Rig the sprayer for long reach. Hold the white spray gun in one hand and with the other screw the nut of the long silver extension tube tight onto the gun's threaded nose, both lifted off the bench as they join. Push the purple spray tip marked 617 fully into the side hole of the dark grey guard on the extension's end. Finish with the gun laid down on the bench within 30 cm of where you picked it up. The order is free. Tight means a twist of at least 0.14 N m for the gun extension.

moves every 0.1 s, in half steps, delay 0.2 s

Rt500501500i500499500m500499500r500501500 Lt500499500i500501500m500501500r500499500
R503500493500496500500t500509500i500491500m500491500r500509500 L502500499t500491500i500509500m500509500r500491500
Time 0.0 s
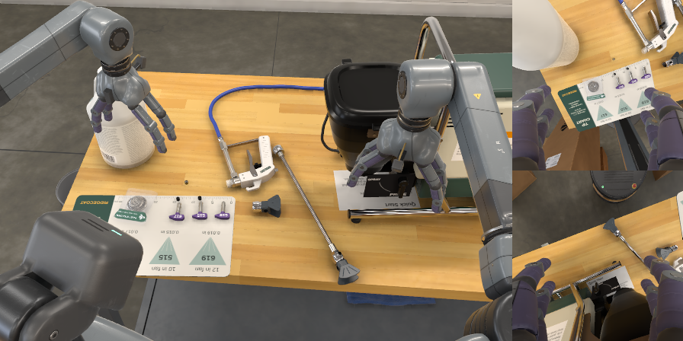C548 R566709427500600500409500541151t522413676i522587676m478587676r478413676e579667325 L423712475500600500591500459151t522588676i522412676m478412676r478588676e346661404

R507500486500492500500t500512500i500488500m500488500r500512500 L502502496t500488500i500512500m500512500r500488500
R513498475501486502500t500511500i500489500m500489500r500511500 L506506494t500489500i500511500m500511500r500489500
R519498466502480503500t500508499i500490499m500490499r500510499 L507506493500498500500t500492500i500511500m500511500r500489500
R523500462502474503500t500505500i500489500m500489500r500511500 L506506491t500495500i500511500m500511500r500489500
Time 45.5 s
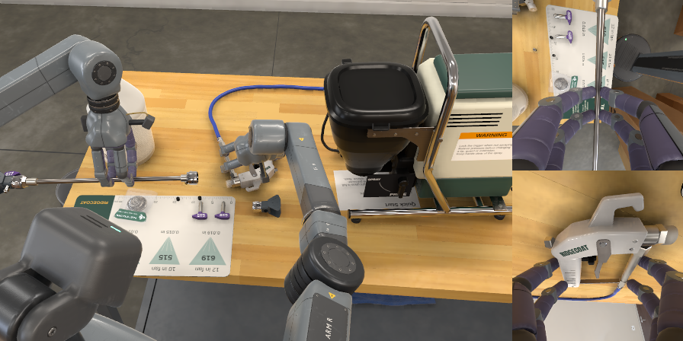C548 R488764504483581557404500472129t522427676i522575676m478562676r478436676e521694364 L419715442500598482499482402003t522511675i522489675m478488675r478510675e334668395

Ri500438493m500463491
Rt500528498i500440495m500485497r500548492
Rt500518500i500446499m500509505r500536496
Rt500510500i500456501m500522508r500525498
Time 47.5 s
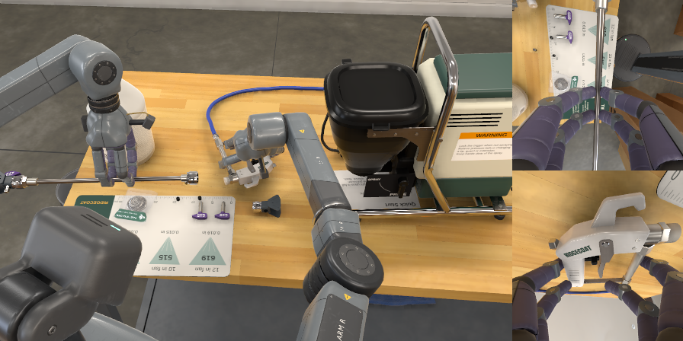C548 R488755501484581557404500473119t522439677i522577675m478526674r478443677e531692362 L420715442500598482499482402003t522511675i522489675m478488675r478510675e334668395

R507480407498518501500i500492501m500513500r500491500
R509488399500522500500t500502500i500496500m500509499r500491499
R509494392500524500500t500506501i500494501m500503500r500497500
R509506389497524499500t500517500i500480499m500488499r500514499 Lt500471483m500543470r500460474
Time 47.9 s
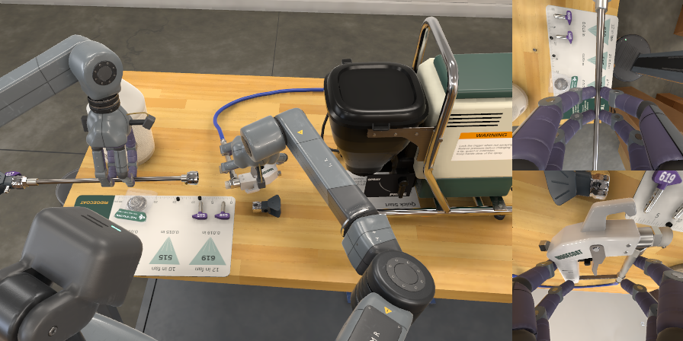C548 R490747484490580559401500483121t522428676i522568677m478552677r478446677e549690353 L420715442500598482499482402003t522511675i522489675m478488675r478510675e334668395

R511508391497524499500t500523499i500470497m500477497r500525497
R512508393497522499500t500505499i500499499m500505499r500496499
R511512395497516499500m500514500
R509522406497510499500
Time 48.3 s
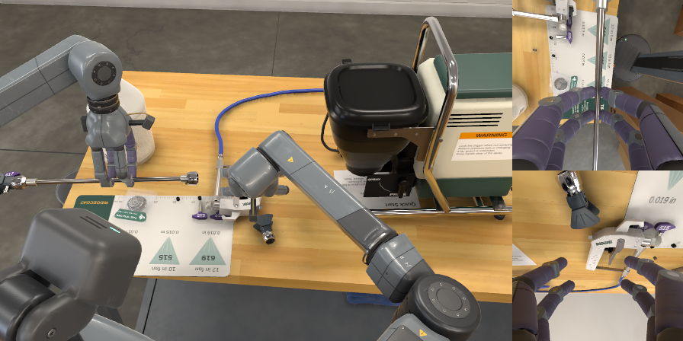C548 R492747460501580560400500501084t522445677i522549676m478546676r478454676e563690342 L420715442500598482499482402003t522511675i522489675m478488675r478511675e334668395

R505518442
hold
hold
R499498503496486491500t500503500i500499500m500498500r500502500
